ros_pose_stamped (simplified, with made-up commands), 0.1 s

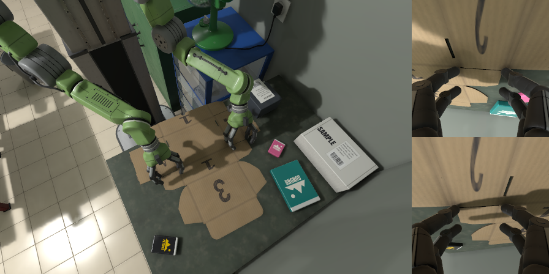R 494 -14 27, 51 6 -86, 3 100 8, 65, tips 18 -40 146, 18 41 147, -18 41 147, -18 -41 147. L 522 300 27, 50 -14 -86, 14 99 -9, 65, tips 19 40 147, 18 -41 147, -18 -41 147, -18 41 147. Base. Camera 726 -10 799, -35 23 -91, 51 86 2
right_pose: {position: {x: 0.4938, y: -0.0136, z: 0.0267}, orientation: {x: 0.027, y: 0.964, z: 0.036, w: 0.261}}
right_gripper: {position: 0.0649}
right_thumb: {thumb_x: 0.0183, thumb_y: -0.0400, thumb_z: 0.1459}
right_index: {index_x: 0.0184, index_y: 0.0409, index_z: 0.1468}
right_middle: {middle_x: -0.0184, middle_y: 0.0409, middle_z: 0.1468}
right_ring: {ring_x: -0.0184, ring_y: -0.0409, ring_z: 0.1468}
left_pose: {position: {x: 0.5224, y: 0.2998, z: 0.0275}, orientation: {x: 0.056, y: 0.962, z: -0.060, w: 0.261}}
left_gripper: {position: 0.0649}
left_thumb: {thumb_x: 0.0185, thumb_y: 0.0402, thumb_z: 0.1465}
left_index: {index_x: 0.0184, index_y: -0.0407, index_z: 0.1468}
left_middle: {middle_x: -0.0184, middle_y: -0.0407, middle_z: 0.1468}
left_ring: {ring_x: -0.0184, ring_y: 0.0407, ring_z: 0.1468}
base: {forward: 0.0000, left: 0.0000, turn_left: 0.000}

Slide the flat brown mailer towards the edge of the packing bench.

right_pose: {position: {x: 0.4931, y: -0.0134, z: 0.0257}, orientation: {x: 0.030, y: 0.964, z: 0.039, w: 0.260}}
right_gripper: {position: 0.0640}
right_thumb: {thumb_x: 0.0195, thumb_y: -0.0395, thumb_z: 0.1460}
right_index: {index_x: 0.0184, index_y: 0.0406, index_z: 0.1470}
right_middle: {middle_x: -0.0184, middle_y: 0.0406, middle_z: 0.1470}
right_ring: {ring_x: -0.0184, ring_y: -0.0406, ring_z: 0.1470}
left_pose: {position: {x: 0.5212, y: 0.2991, z: 0.0256}, orientation: {x: 0.055, y: 0.963, z: -0.062, w: 0.258}}
left_gripper: {position: 0.0657}
left_thumb: {thumb_x: 0.0184, thumb_y: 0.0413, thumb_z: 0.1468}
left_index: {index_x: 0.0184, index_y: -0.0411, index_z: 0.1469}
left_middle: {middle_x: -0.0184, middle_y: -0.0411, middle_z: 0.1469}
left_ring: {ring_x: -0.0184, ring_y: 0.0410, ring_z: 0.1469}
base: {forward: 0.0001, left: 0.0001, turn_left: 0.000}
